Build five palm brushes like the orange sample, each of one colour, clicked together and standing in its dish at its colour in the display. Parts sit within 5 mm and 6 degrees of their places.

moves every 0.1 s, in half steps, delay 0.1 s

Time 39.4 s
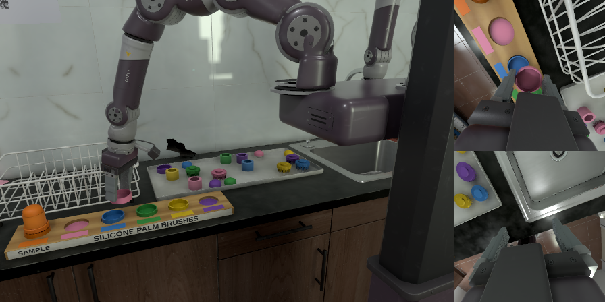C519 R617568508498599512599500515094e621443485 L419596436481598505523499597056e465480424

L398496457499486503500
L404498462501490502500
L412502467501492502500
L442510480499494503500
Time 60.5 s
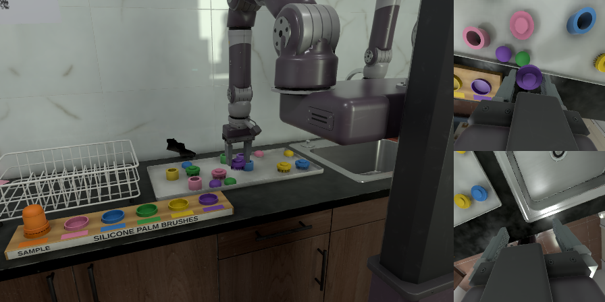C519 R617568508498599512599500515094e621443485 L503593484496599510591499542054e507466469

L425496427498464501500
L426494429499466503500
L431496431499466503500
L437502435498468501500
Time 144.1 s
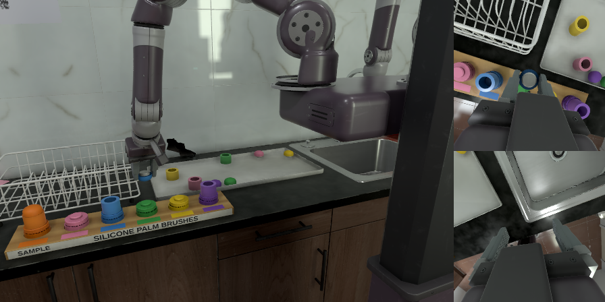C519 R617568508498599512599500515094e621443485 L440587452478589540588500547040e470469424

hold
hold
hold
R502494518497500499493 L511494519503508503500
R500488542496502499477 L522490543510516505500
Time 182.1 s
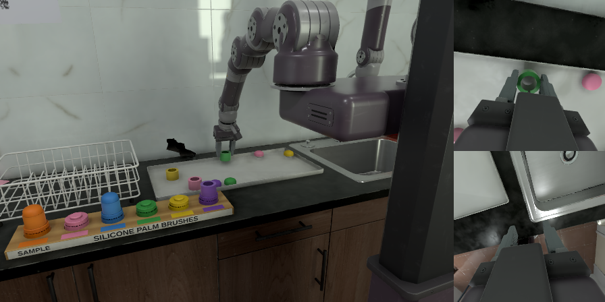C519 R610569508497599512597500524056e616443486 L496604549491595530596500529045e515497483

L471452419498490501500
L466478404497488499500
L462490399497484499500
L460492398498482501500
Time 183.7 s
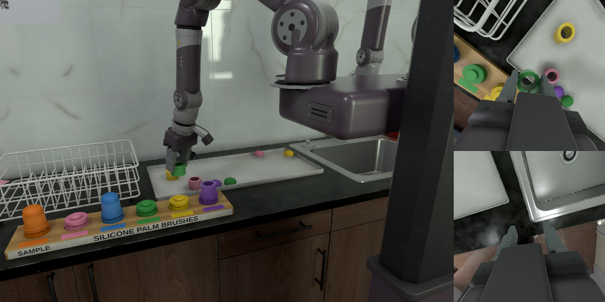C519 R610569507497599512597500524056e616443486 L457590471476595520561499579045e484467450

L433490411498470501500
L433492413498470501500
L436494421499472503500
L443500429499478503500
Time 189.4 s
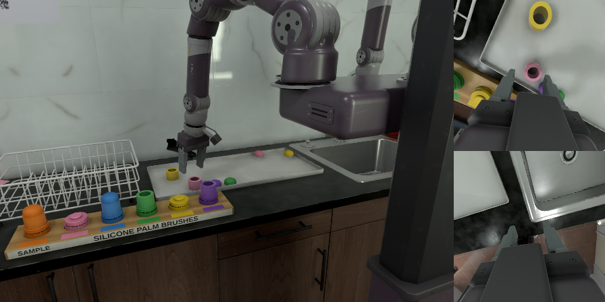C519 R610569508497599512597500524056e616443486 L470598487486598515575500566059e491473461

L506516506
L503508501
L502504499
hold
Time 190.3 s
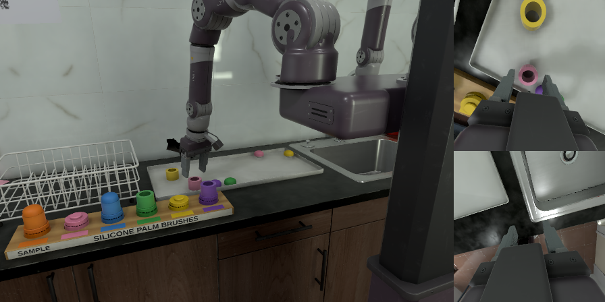C519 R610569508497599512597500524056e616443486 L471603489486598516576500565059e491479464

Re499500498 L500536500e489534512
L502522499500500500500
L503508497
L501500497
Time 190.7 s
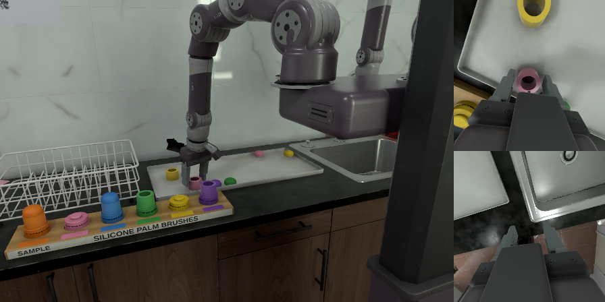C519 R610569508497599512597500524056e616443486 L470611489487598516576500565059e490486465

hold
L502498499500500500472
hold
hold
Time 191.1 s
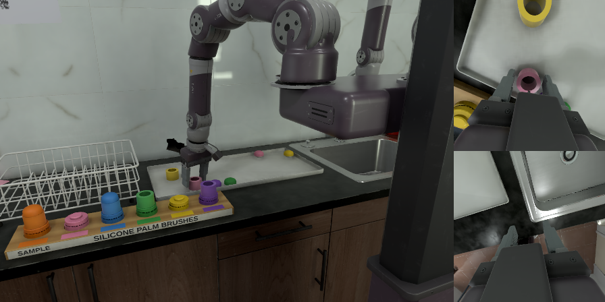C519 R610569507497599512597500524056e616443486 L470611489487598516576500565058e490486465

hold
L501496497
L501478497
L501456496
L493434479500494500500
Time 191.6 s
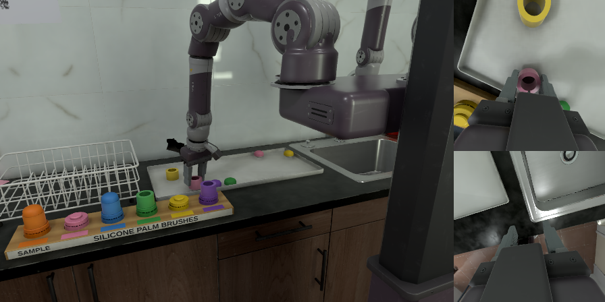C519 R610569508497599512597500524056e616443486 L470607489487598516576500565045e490482465

L481422458500488500500
L469432437500482500500
L459450419499476498500
L451462409499472498500
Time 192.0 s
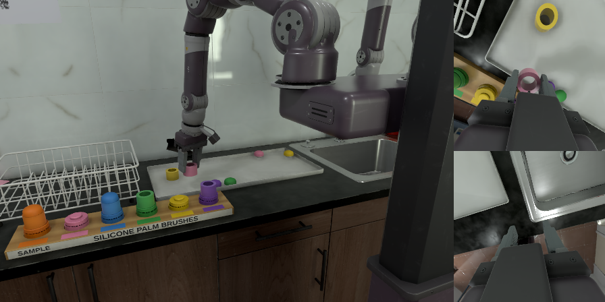C519 R610569508497599512597500524056e616443486 L466594481485598515571500571045e488470459

L447468409498470501500
L441470411498470501500
L439474411498470501500
L434478415500470500500
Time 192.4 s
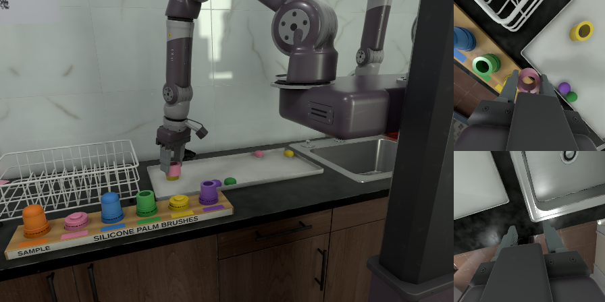C519 R610569507497599512597500524056e616443486 L453586460483598511551500586045e479462442

L427482420500472500500e474496437
Re501500502 L422486424500474500500e476506438
L417488427500476500500e474512445
Re501500502 L410492436501478502500e471522453
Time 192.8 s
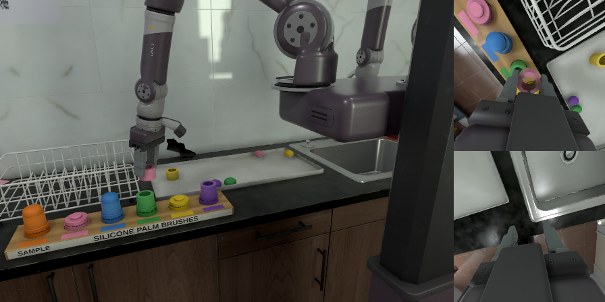C519 R610569507497599512597500524056e616443486 L437583444481598507533500594045e474462429

L408498443499480503500
L407502452498484501500
L403506460500486500500
L403510464501488502500
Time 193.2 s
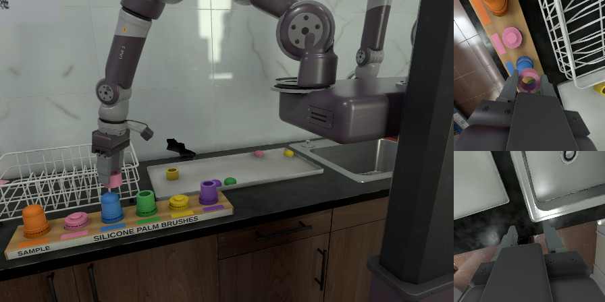C519 R610569507497599512597500524056e616443486 L419583434481598504521500598045e469468423

L402514469499490503500
L410520474499492503500
L425524480499494504500
L455524486501496504500
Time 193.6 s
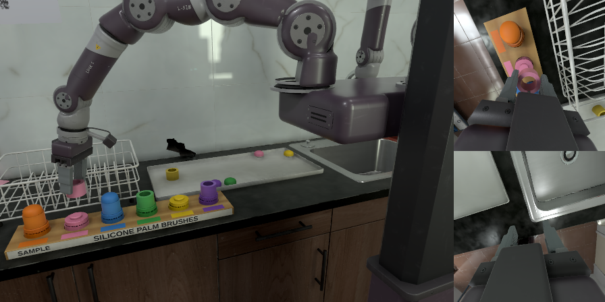C519 R609569507497599512597500524056e616443486 L396587427481598503513500599045e461489418

L483522493
L497514497
L501506497
hold
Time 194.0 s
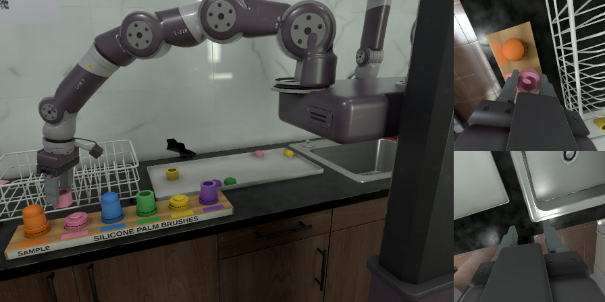C519 R610569507497599512597500524056e616443486 L391592426480598503512500599045e460495417

hold
L502498499
hold
L504498501
L512500498
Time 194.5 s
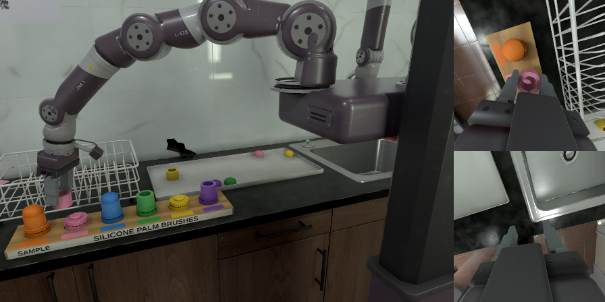C519 R610569507497599512597500524056e616443486 L391592426480598503512500599045e460495417

L522502496
L530504496
L532508495
L526510495
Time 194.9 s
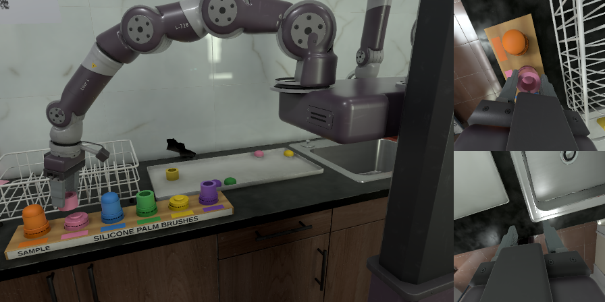C519 R610569507497599512597500524056e616443486 L396594425479598503512500599045e460492417

L518514498
L510516499
L504518499498498501500
L502516499
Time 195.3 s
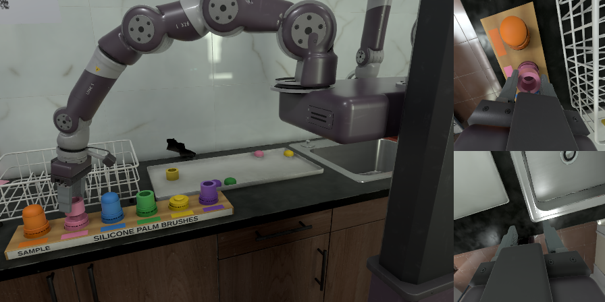C519 R610569507497599512597500524056e616443486 L399598425480598502511500599045e461493417

L502516499500500500500
L502516499
L504518499
L504522499
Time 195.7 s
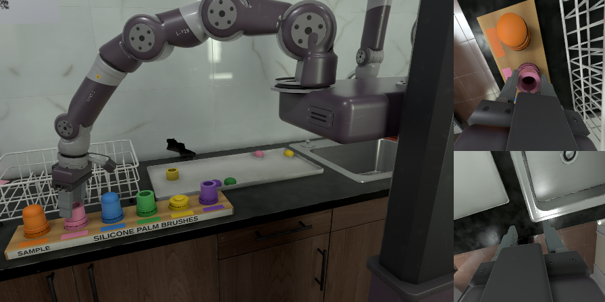C519 R610569507497599512597500524056e616443486 L398601425479598502512500599045e461496417

L504530499
hold
hold
hold
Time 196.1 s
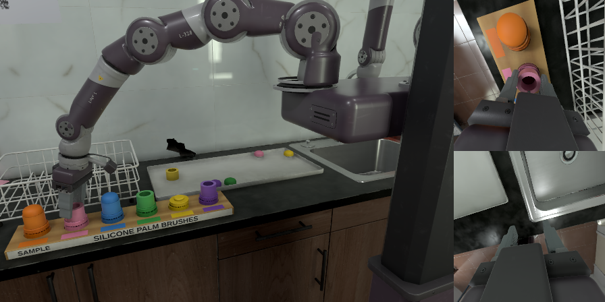C519 R611569507497599512597501524056e616443486 L398601425478598502512500599045e461498417

L506520498
L506514498
L506512498
L506512498499500498515
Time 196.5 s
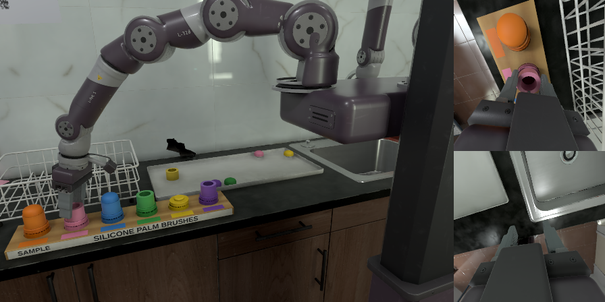C519 R610569507497599512597500524056e616443486 L398601425479598502512500599045e461497417

hold
hold
hold
L504492499
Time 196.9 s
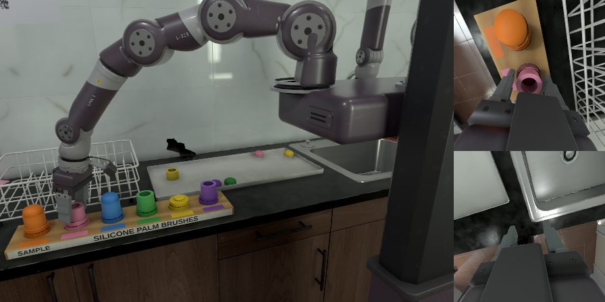C519 R609569507497599512597500524056e616443486 L398603425480598502512500599060e461498417

L504474501
L504452501
L509428507500502500500
L516410522502504499500
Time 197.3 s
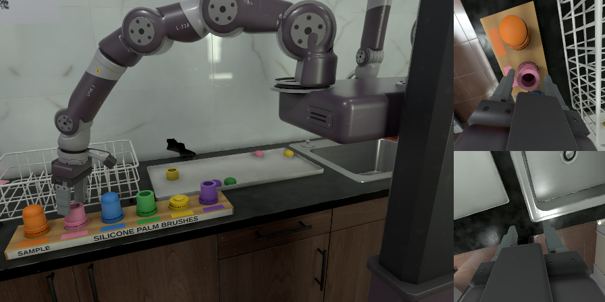C519 R610569507497599512597500524056e616443486 L399596425479598502512500599060e461493417

L531416544501510497500
L542430566499516496500
L549448580498518494500
L553460585500520494500
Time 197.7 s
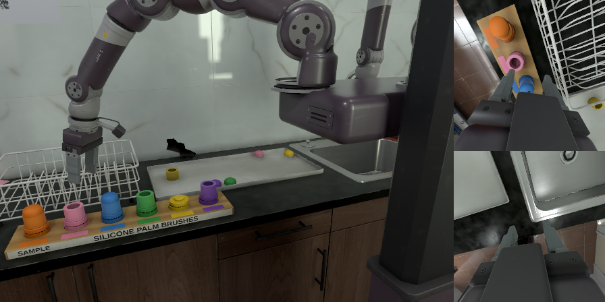C519 R610569507497599512597500524056e616443486 L406579436481598504521501598060e465475423

L557470588500522494500
L557474588500522494500
L557480590498522494500
L558488592498524494500
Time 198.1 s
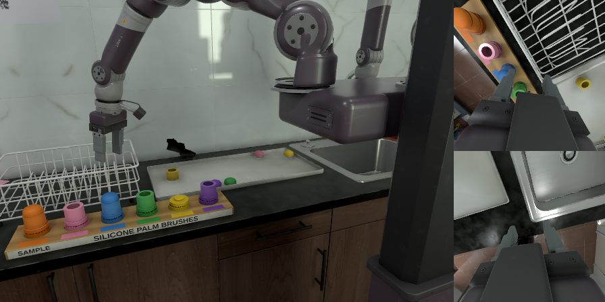C519 R610569507497599512597500524056e616443486 L419573458486599505538501593060e472466436

L558496592498524494500
L557504590498524494500
L557512590498524494500
L557518590500524494500
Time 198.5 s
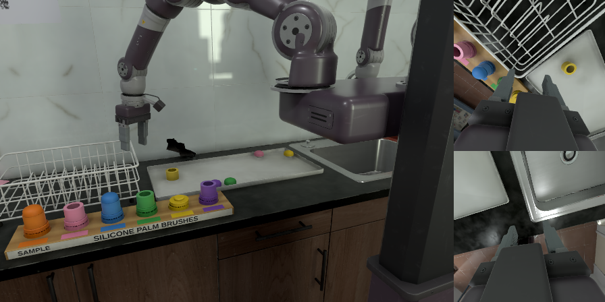C519 R610569508497599512597500524056e616443486 L429573476490599505552501585060e477466445

L555526589501522496500
L553532585499522496500
L553540583499522496500
L548546576499520496500
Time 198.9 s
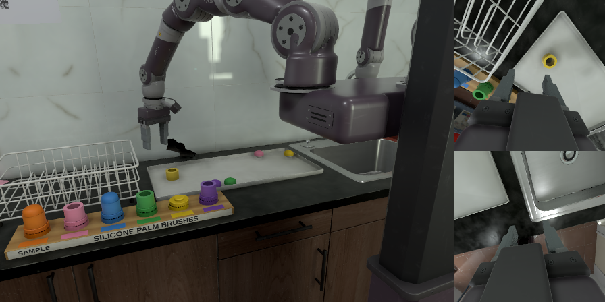C519 R610569508497599512597500524056e616443486 L441580496494600504566501575060e482473457

L538554561499514498500
L527558541499510498500
L516558522
L507554508502502499500
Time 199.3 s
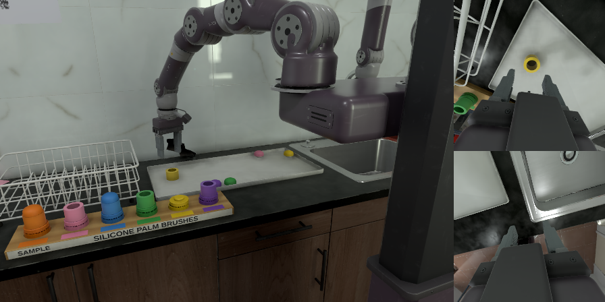C519 R610569508497599512597500524056e616443486 L448594508497600503573500568060e486491466

L503544501503502501500
L500530500
L502518499
L502508499
